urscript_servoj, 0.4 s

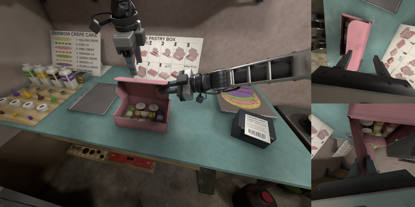R joints 110 18 -136 85 -136 -29 34, 529 61 161, 17 91 -39, -92 1 -38, 19. L joints 130 33 -118 89 -65 77 -41, 508 157 263, 21 -5 -98, 98 1 21, 63. Torso joints 358. Base. Camera 123 15 439, 74 14 -66, 18 -98 0
servoj([1.9251, 0.3151, -2.3735, 1.4785, -2.3711, -0.4980, 0.5993]) # right
rq_move(210) # right
servoj([2.2645, 0.5679, -2.0613, 1.5566, -1.1295, 1.3417, -0.7181]) # left
rq_move(110) # left
set_torso([0.358])
set_base([0.000, 0.000, 0.0000])

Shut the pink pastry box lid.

servoj([1.9242, 0.3167, -2.3719, 1.4801, -2.3700, -0.4959, 0.5976]) # right
rq_move(211) # right
servoj([2.2641, 0.5063, -2.0656, 1.5362, -1.1382, 1.3644, -0.6774]) # left
set_base([0.000, 0.000, -0.0001])
